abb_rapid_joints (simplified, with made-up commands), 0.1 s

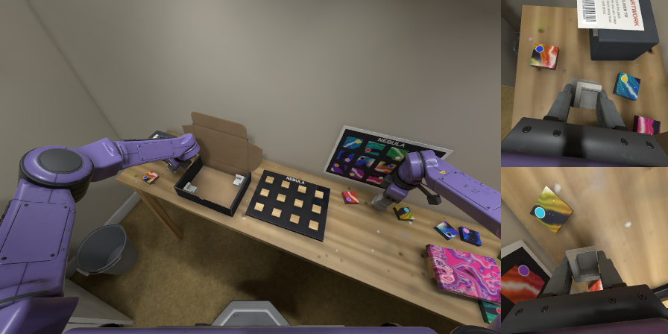R joints 65 76 100 86 58 90 116, 488 -487 51, 1 0 -100, -75 66 -1, 45. L joints 97 25 48 68 53 74 89, 666 314 56, 33 48 -82, 82 -57 0, 43. Torso joints 769. Base. Head 0 50. Camera 128 0 680, 64 0 -77, 0 -100 0
T_ROB_R: MoveAbsJ [65.0,75.6,100.0,86.4,58.2,89.5,116.0], v10, fine, tool0;
T_ROB_R: g_MoveTo 44.7;
T_ROB_L: MoveAbsJ [97.1,25.4,47.7,68.2,52.6,74.3,88.8], v10, fine, tool0;
T_ROB_L: g_MoveTo 42.9;
Set_torso [768.6];
Set_base [0.0,0.0,0.0];
Set_head [-0.1,50.0];

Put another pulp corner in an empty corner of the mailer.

T_ROB_R: MoveAbsJ [67.8,76.4,100.2,87.4,57.3,93.5,114.5], v200, fine, tool0;
T_ROB_R: g_MoveTo 41.0;
T_ROB_L: MoveAbsJ [100.1,26.2,47.7,70.1,53.4,76.3,86.9], v150, fine, tool0;
T_ROB_L: g_MoveTo 39.6;
